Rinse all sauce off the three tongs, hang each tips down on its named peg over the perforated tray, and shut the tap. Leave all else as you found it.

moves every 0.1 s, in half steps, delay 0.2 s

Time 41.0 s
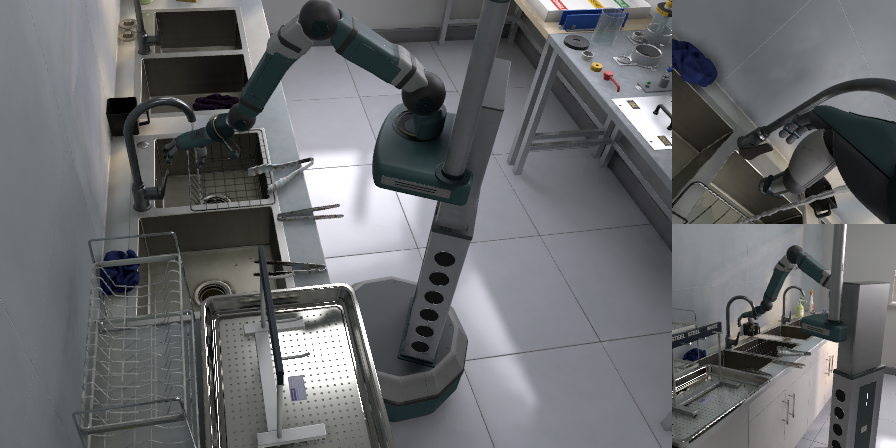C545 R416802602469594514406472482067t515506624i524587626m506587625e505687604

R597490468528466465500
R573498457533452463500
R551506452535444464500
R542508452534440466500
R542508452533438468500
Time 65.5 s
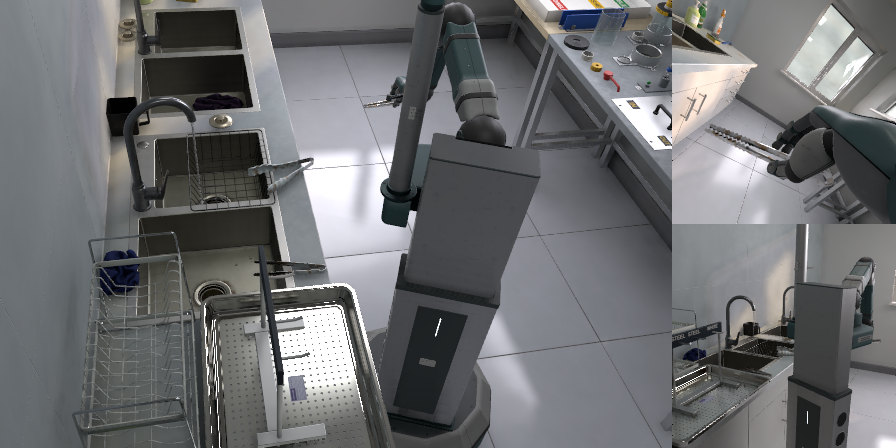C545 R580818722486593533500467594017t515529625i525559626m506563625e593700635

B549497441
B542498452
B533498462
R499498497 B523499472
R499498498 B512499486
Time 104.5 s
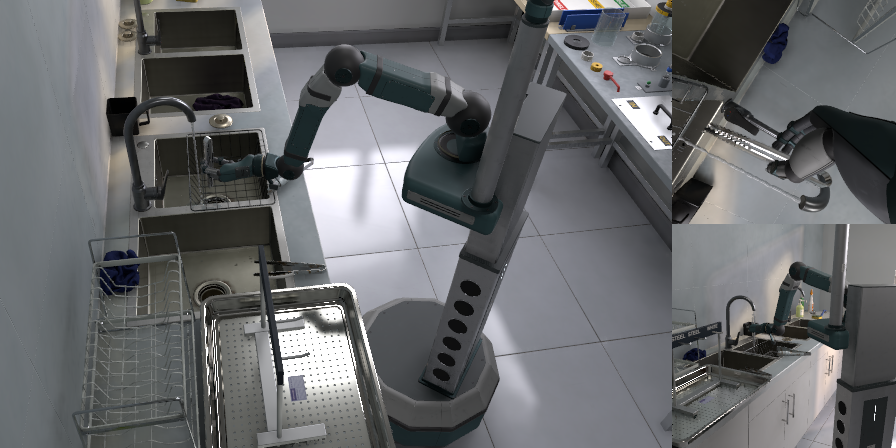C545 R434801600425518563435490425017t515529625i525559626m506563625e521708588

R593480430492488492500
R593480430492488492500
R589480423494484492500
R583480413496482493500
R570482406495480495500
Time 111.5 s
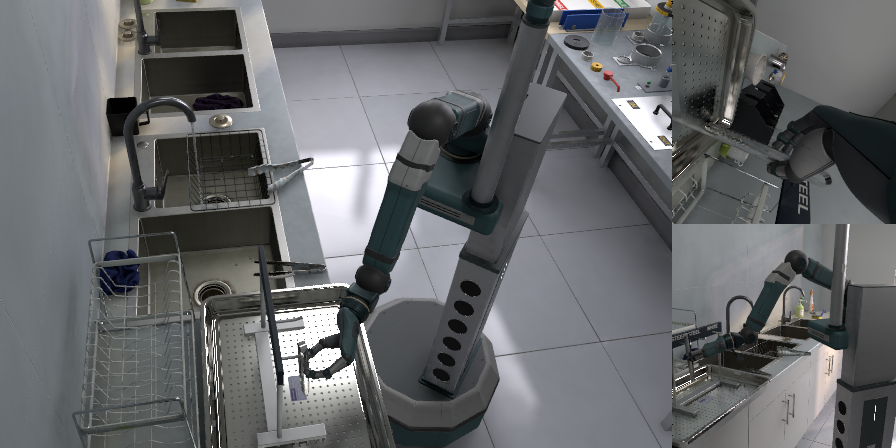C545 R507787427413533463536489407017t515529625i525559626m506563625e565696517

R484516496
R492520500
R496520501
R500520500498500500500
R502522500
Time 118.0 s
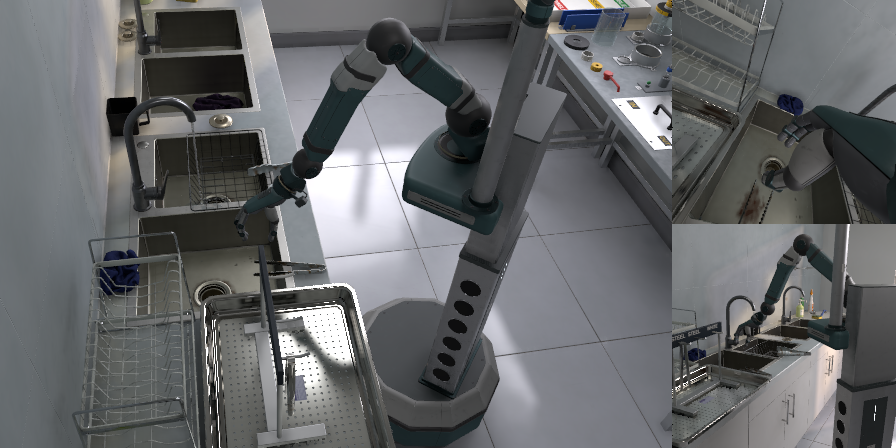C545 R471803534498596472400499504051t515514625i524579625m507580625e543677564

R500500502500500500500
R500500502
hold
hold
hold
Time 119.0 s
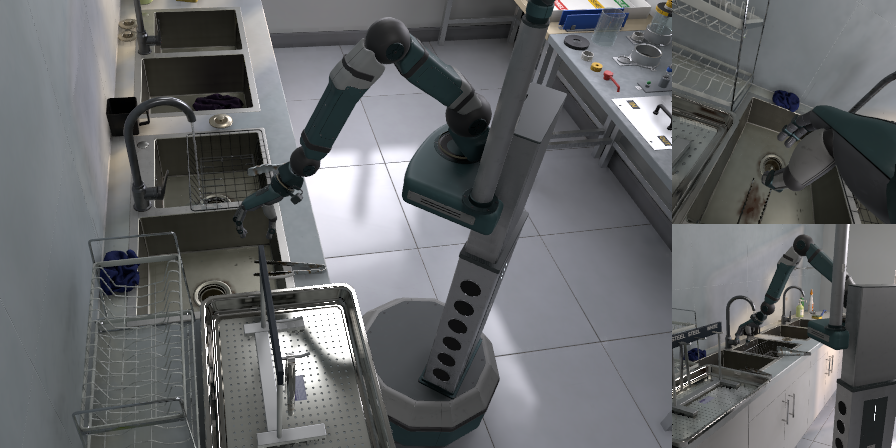C545 R470803536498596471400500507051t515514625i524579625m507580625e542677565

hold
hold
hold
hold
hold
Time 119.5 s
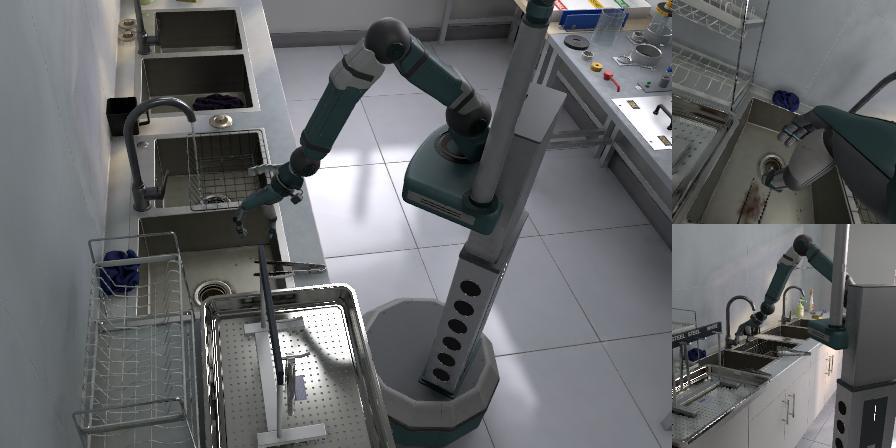C545 R470803536498596471400500507051t515514625i524579625m507580625e542677565

hold
hold
hold
hold
hold
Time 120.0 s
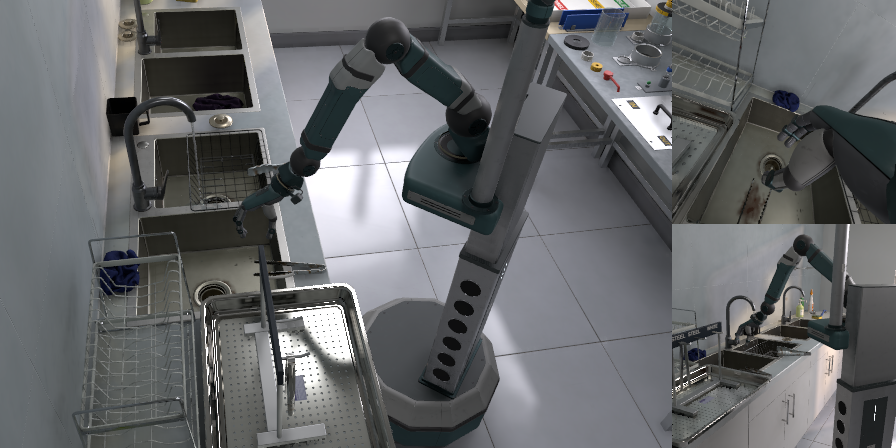C545 R470803536498596471400500507051t515514625i524579625m507580625e542677565

hold
B500500495
B500500486
B500500474
R500500502 B500500463
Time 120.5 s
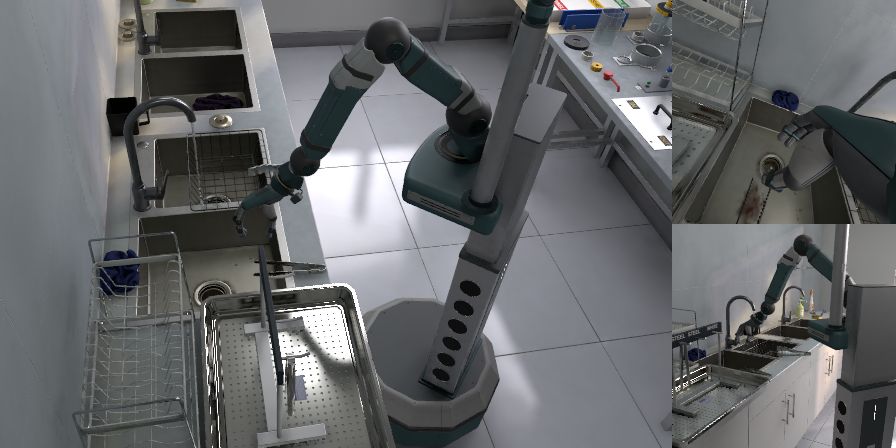C545 R470803537498596471400500508051t515514625i524579625m507580625e542677565

R500500502 B500500454
R500500502500500500500 B500500445
R500500502 B500500438
B500500432
B500500427
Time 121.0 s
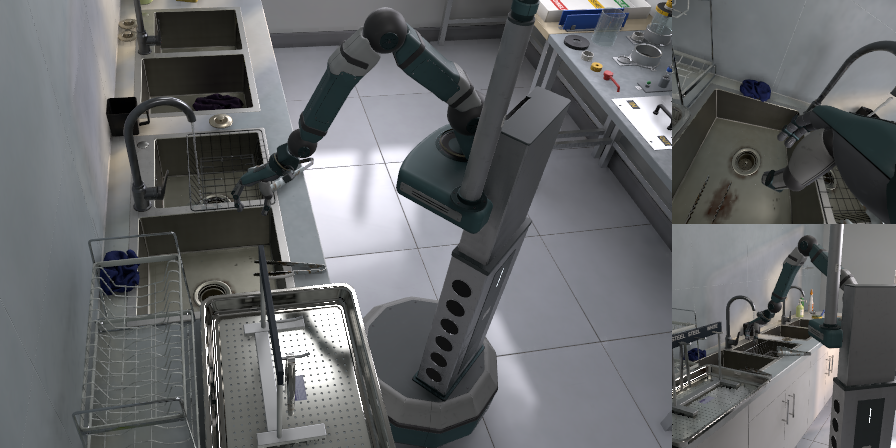C545 R465803562493596472403500525051t515514625i524579625m507580625e541677576

R502500502 B500500424
B500500422
R500498502 B500500422
B500500423
B500500425
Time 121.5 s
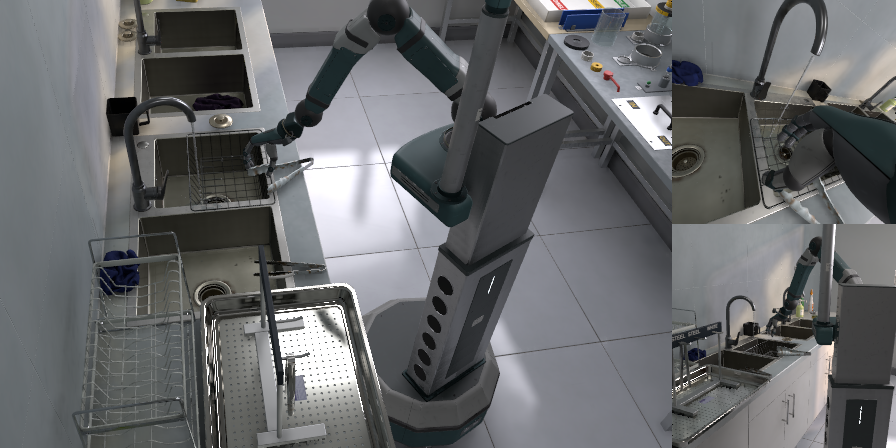C545 R467803601486596475413500549051t515514625i524579625m507580625e544677597

B500500430
B500500437
B500500444
R500500500 B500500452
B500500461
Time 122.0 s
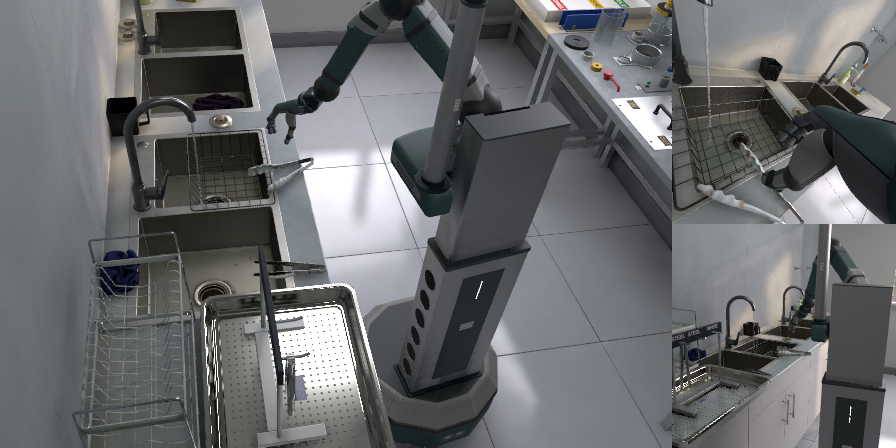C545 R480803643479596480431500572051t515514625i524579625m507580625e553677615

R499500498 B500500472
B500500483
R501500497 B500500493
B497500498
B491500499
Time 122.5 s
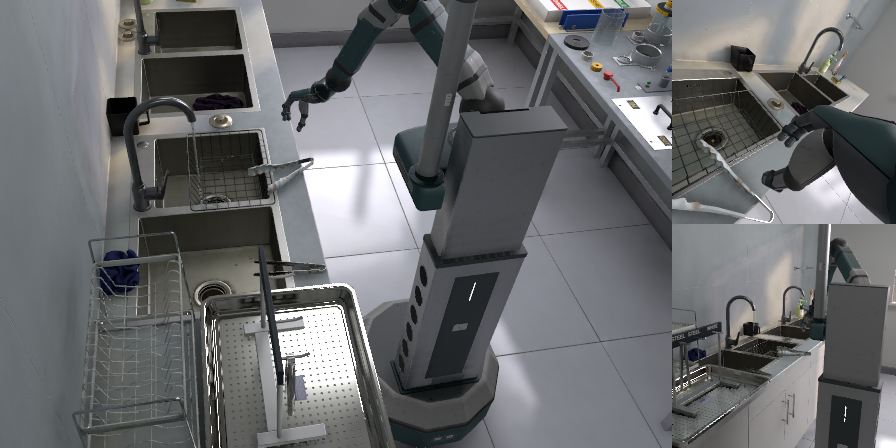C545 R489803658477596482439500579051t515514625i524579625m507580625e558677623

B485500498
B479500496
B473500494
B467500492
B462500492
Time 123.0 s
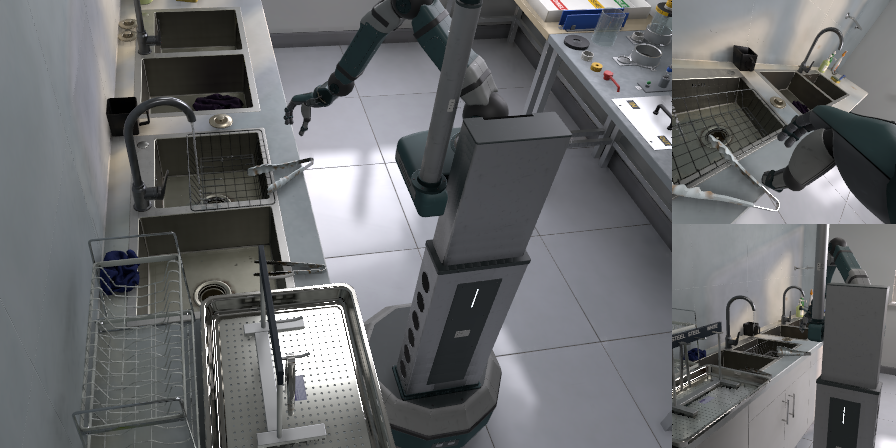C545 R490803652477596482440500580051t515514625i524579625m507580625e560677618

B457500491
B452501489
B447501488
B444501489
B440501489
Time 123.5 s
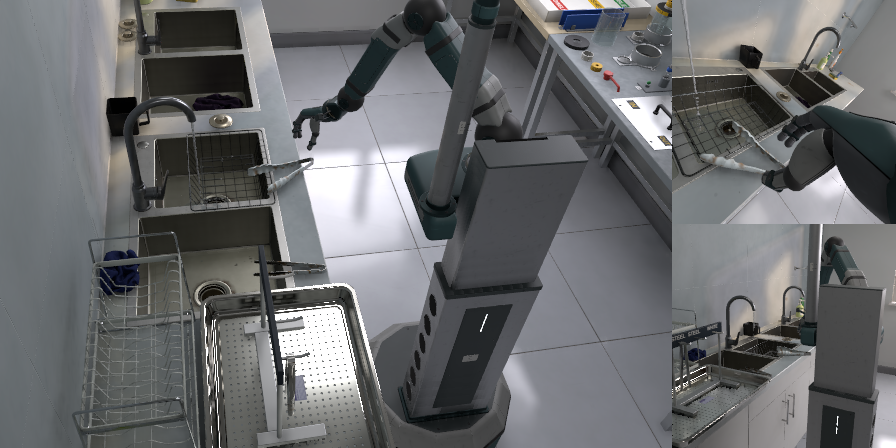C545 R499803633476596483443500582051t515514625i524579625m507580625e566677598

B436501487
B434501487
B432501486
B429501486
B428501485
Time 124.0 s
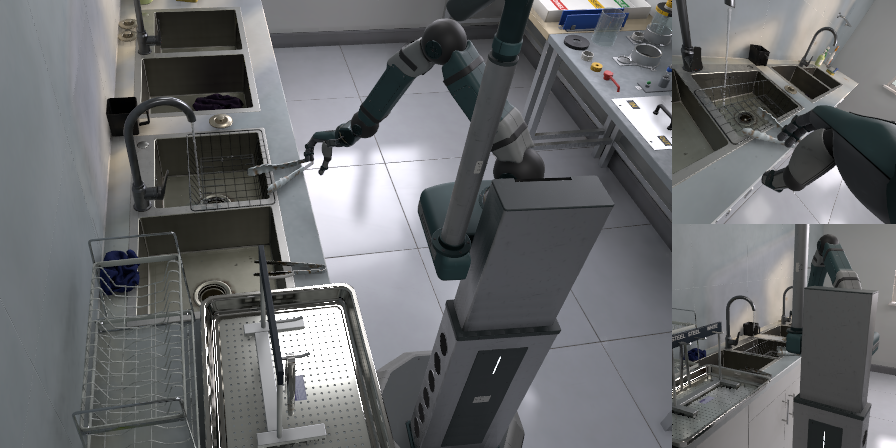C545 R508803605475596485447500585051t515514625i524579625m507580625e573677568

B428501485
B427501485
B427501485
B428501485
B429501486
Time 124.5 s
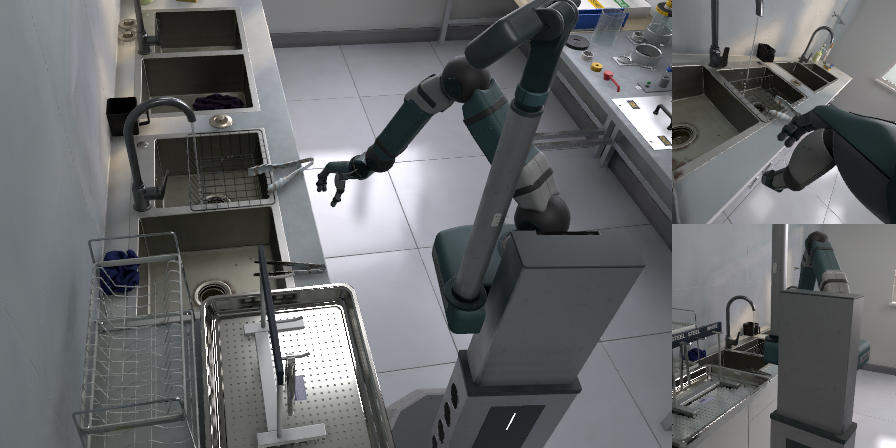C545 R517803572474596486452500588051t515514625i524579625m507580625e580677531

B431501486
B434501486
B437501487
B440501488
B444501489
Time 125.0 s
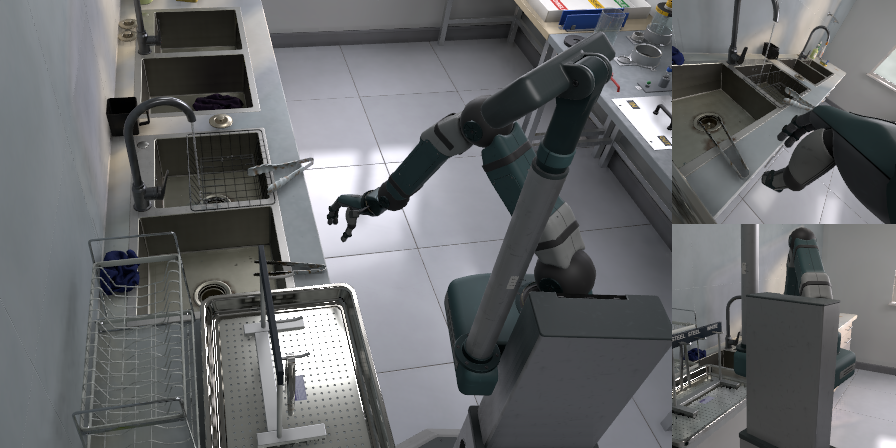C545 R524803540474596488457500590051t515514625i524579625m507580625e585677496

B447501490
B452500491
B457500492
B462500491
B468500492
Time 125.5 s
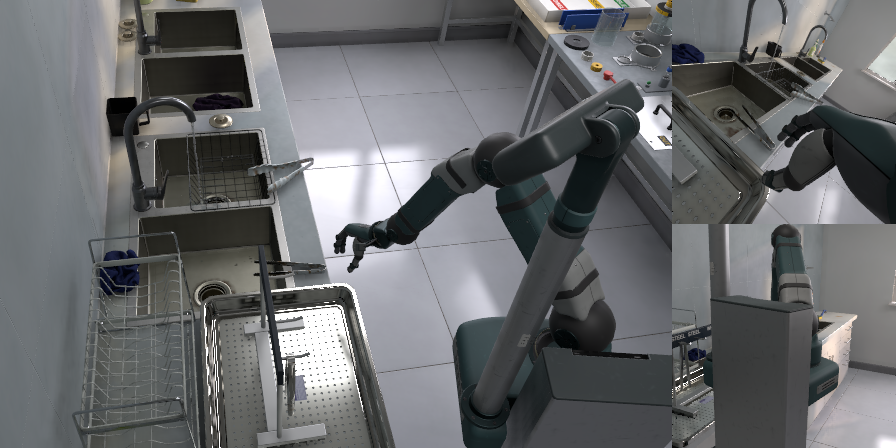C545 R528803515473596489461500592051t515514625i524579625m507580625e587677467

B474500494
B479500495
B485500496
B492500498
hold
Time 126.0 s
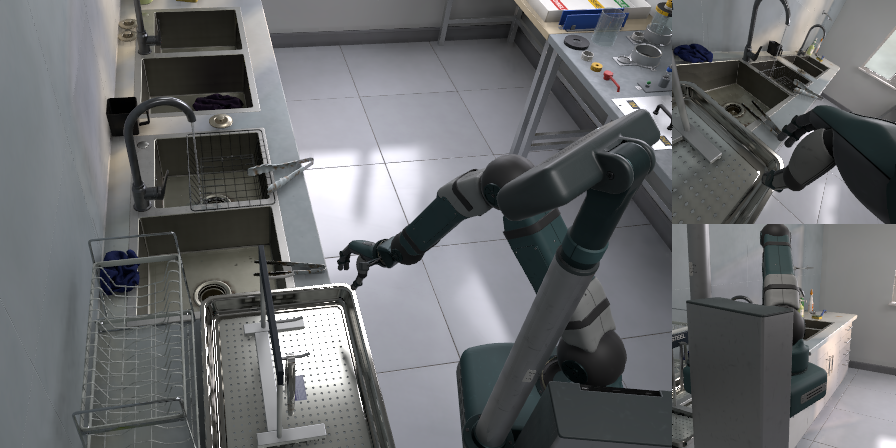C545 R530803502473596489463500593051t515514625i524579625m507580625e588677451

hold
hold
hold
hold
hold
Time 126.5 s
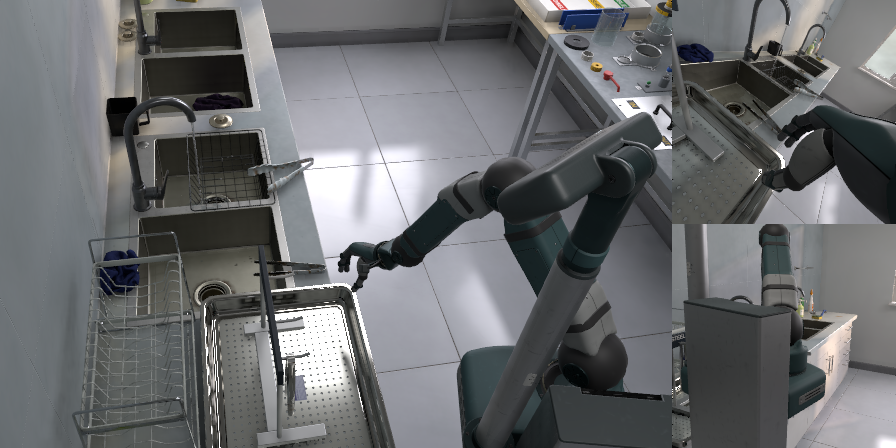C545 R530803501473596489463500593051t515514625i524579625m507580625e588677450

hold
hold
hold
hold
hold
